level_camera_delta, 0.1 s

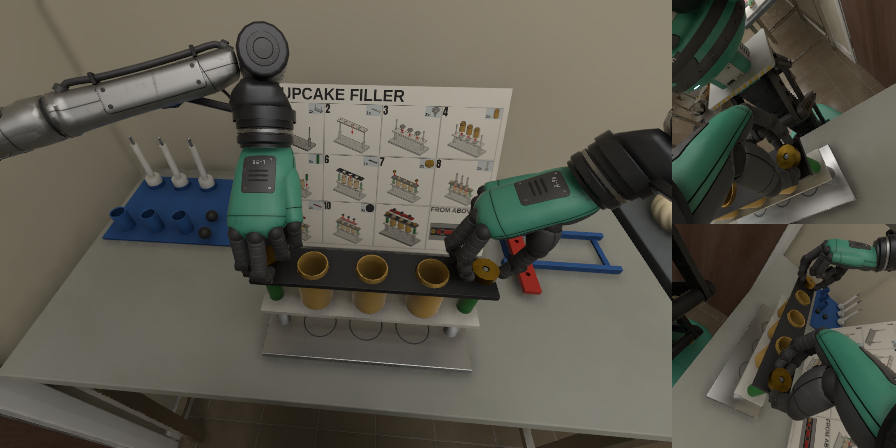R 174 330 218, 0 100 -1, -99 0 13, 26, tips 14 26 124, 23 67 125, 6 67 125, -10 43 57, -22 41 52. L -96 329 241, 0 100 -1, 3 1 100, 27, tips 15 -25 124, 23 -67 125, 6 -67 125, -10 -41 61, -22 -40 55. Base. Head 11 43. Camera 1321, -1 75 66, 100 2 0

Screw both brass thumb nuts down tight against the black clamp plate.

R500499499500495500498t500500499i500500501m500500501r500500500l500500501 L500499499501495500499t501500500i500501501m500500501r500500499l500500500 B500500500
